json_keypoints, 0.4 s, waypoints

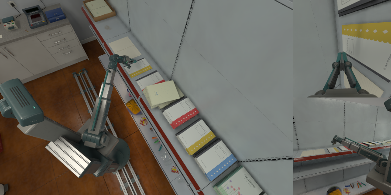R 805 140 117, 73 -36 -57, -52 25 -82, 0. Base. Camera 93 -460 1115, 39 25 -89, 55 -83 1
{"arm": {"points": [716.7, 183.2, 186.1, 810.0, 137.3, 125.4, 799.7, 142.4, 109.0]}, "base": [0.0, 0.0, 0.000]}

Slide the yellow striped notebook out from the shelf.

{"arm": {"points": [726.2, 180.4, 150.2, 819.6, 134.6, 89.6, 809.3, 139.7, 73.2]}, "base": [0.0, 0.1, 0.000]}
